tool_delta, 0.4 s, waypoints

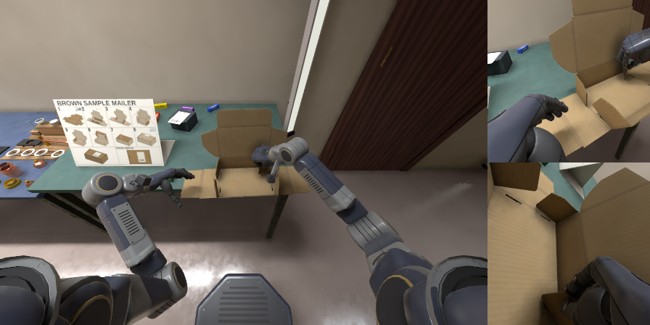R 81 548 462, 15 95 29, -85 -2 52, 0, tips 13 42 124, 20 55 127, 6 52 125, -13 48 122, -25 47 109. L -214 513 320, 53 85 -6, -16 3 -99, 96, tips 15 12 123, 21 -106 124, 4 -107 126, -12 -107 121, -28 -103 103. Base. Head 0 49. Camera 1382, 0 75 66, 100 0 0

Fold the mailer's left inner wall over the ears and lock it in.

R506498513502504500500t507536479i499475488m500490495r502494497l497501501 L428537518513525483500t500499500i500500500m500500500r500500500l500499500 B499500500 E499500
